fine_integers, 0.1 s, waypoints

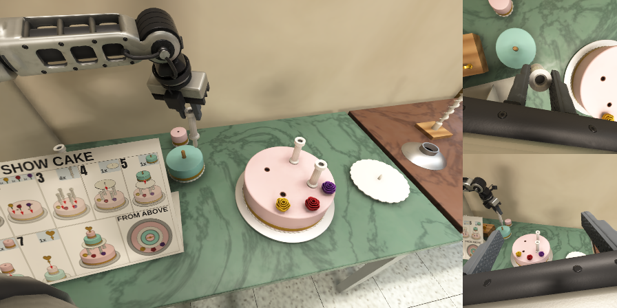R 259 -308 556, 76 63 -16, 65 -73 22, 110. L 502 255 264, 34 4 -94, 11 -99 0, 27. Base. Head 18 46. Camera 116 25 578, 66 21 -72, 31 -95 0
25851,-30785,55626,-19624,-9680,-18106,11000,50209,25476,26448,-30724,-1699,-5414,2691,0,0,0,3147,8061

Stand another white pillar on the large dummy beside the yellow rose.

25898,-30710,55740,-19620,-9677,-18106,11000,49855,20102,26448,-30964,46,-5454,1752,-100,1,0,2989,7952
